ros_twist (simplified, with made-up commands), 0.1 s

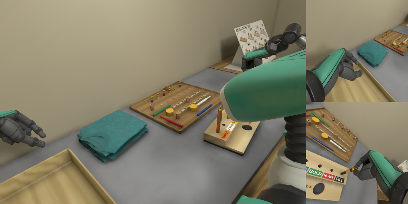R 444 -453 149, 9 -9 -99, 100 0 9, 0, tips 14 39 124, 16 55 126, 7 44 65, -10 42 58, -22 41 53. L 615 343 192, -19 -54 -82, -94 35 -1, 11, tips 15 -28 125, 15 -65 125, 6 -44 74, -10 -40 66, -22 -39 60. Base. Camera 121 386 489, 66 -57 -48, -68 -73 -7

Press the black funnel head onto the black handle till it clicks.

right_twist: {linear: {x: 0.000, y: 0.000, z: 0.000}, angular: {x: 0.00, y: 0.00, z: 0.00}}
right_gripper: {position: 0.000}
right_thumb: {thumb_x: -0.001, thumb_y: -0.015, thumb_z: 0.011}
right_index: {index_x: 0.000, index_y: 0.000, index_z: 0.000}
right_middle: {middle_x: 0.000, middle_y: 0.000, middle_z: 0.000}
right_ring: {ring_x: 0.000, ring_y: 0.000, ring_z: 0.000}
right_little: {little_x: 0.000, little_y: 0.000, little_z: 0.000}
left_twist: {linear: {x: 0.000, y: 0.000, z: 0.000}, angular: {x: 0.00, y: 0.00, z: 0.00}}
left_gripper: {position: 0.011}
left_thumb: {thumb_x: 0.000, thumb_y: 0.000, thumb_z: 0.000}
left_index: {index_x: 0.000, index_y: 0.000, index_z: 0.000}
left_middle: {middle_x: 0.000, middle_y: 0.000, middle_z: 0.000}
left_ring: {ring_x: 0.000, ring_y: 0.000, ring_z: 0.000}
left_little: {little_x: 0.000, little_y: 0.000, little_z: 0.000}
cmd_vel: {linear: {x: 0.000, y: 0.000}, angular: {z: 0.00}}
